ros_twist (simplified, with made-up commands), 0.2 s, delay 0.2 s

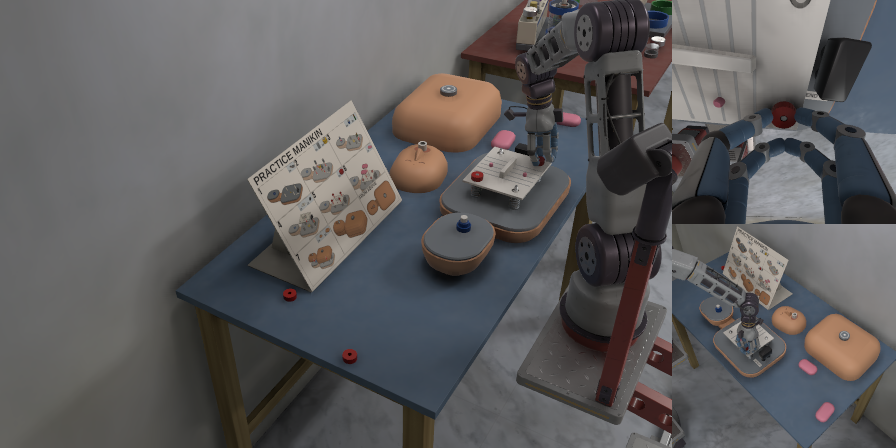R 593 -383 121, -20 -4 -98, 14 -99 1, 22, tips 19 -19 146, 18 19 146, -18 6 141, -18 -5 142. Base. Camera 129 1196 1108, 47 -65 -60, -83 -55 -5

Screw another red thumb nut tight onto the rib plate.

twist: {linear: {x: 0.018, y: 0.027, z: -0.001}, angular: {x: -0.02, y: 0.00, z: -2.13}}
gripper: {position: 0.008}
thumb: {thumb_x: 0.000, thumb_y: 0.000, thumb_z: 0.000}
index: {index_x: 0.000, index_y: 0.000, index_z: 0.000}
middle: {middle_x: 0.000, middle_y: 0.000, middle_z: 0.000}
ring: {ring_x: 0.000, ring_y: 0.000, ring_z: 0.000}
cmd_vel: {linear: {x: 0.000, y: 0.000}, angular: {z: 0.00}}
